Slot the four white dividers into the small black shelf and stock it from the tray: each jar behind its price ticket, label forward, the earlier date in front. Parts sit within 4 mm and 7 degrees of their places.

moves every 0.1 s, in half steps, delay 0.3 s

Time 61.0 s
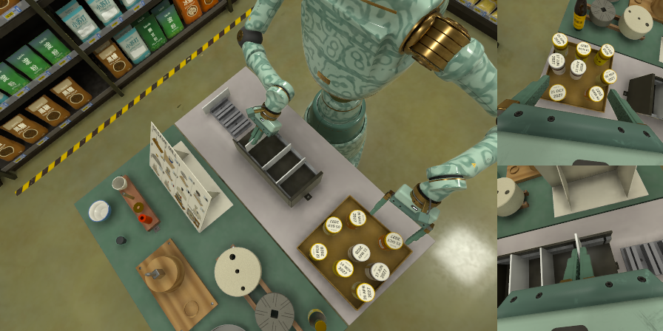C570 R469760360450575457435500576003e470728450 L569737279457580457429500570110e651705345

hold
hold
R497500499
R492504496
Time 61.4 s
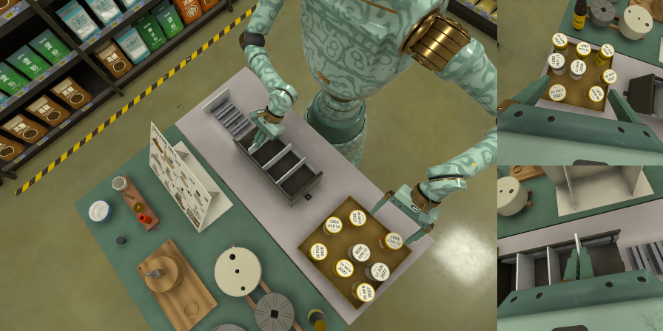C570 R470760358450575457435500576003e470728448 L569737279457580457429500570110e651705345

R493512498
R498520501
R500526500
R500528500
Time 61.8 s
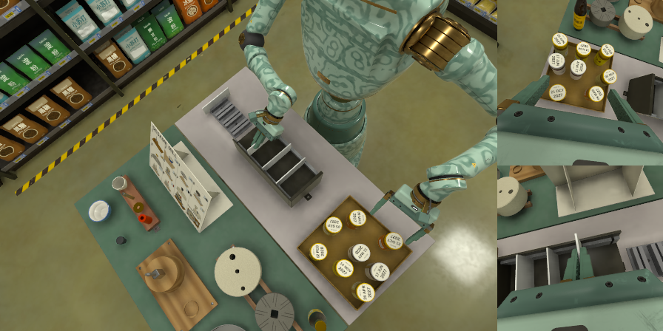C570 R469761358450575457435500576003e470727448 L569737279457580457429500570110e651705345

R500526500
R500528500
R498528501
R500526500
